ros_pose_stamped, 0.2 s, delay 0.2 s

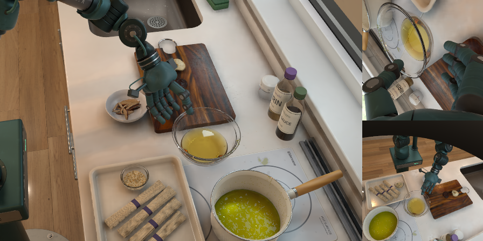R 596 10 101, 40 -52 -75, -46 59 -66, 76, tips 0 -44 144, 35 42 146, 12 44 147, -12 57 146, -35 46 147. Camera 357 -766 999, 20 62 -76, 97 -24 6
pose: {position: {x: 0.5959, y: 0.0102, z: 0.1007}, orientation: {x: -0.305, y: 0.884, z: -0.334, w: 0.113}}
gripper: {position: 0.0763}
thumb: {thumb_x: 0.0000, thumb_y: -0.0443, thumb_z: 0.1441}
index: {index_x: 0.0345, index_y: 0.0422, index_z: 0.1463}
middle: {middle_x: 0.0115, middle_y: 0.0436, middle_z: 0.1467}
ring: {ring_x: -0.0115, ring_y: 0.0567, ring_z: 0.1461}
little: {little_x: -0.0345, little_y: 0.0462, little_z: 0.1467}

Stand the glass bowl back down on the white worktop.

pose: {position: {x: 0.5824, y: 0.0274, z: 0.1676}, orientation: {x: -0.305, y: 0.884, z: -0.335, w: 0.113}}
gripper: {position: 0.0705}
thumb: {thumb_x: 0.0000, thumb_y: -0.0447, thumb_z: 0.1441}
index: {index_x: 0.0345, index_y: 0.0426, index_z: 0.1463}
middle: {middle_x: 0.0115, middle_y: 0.0438, middle_z: 0.1467}
ring: {ring_x: -0.0115, ring_y: 0.0435, ring_z: 0.1466}
little: {little_x: -0.0345, little_y: 0.0435, little_z: 0.1467}
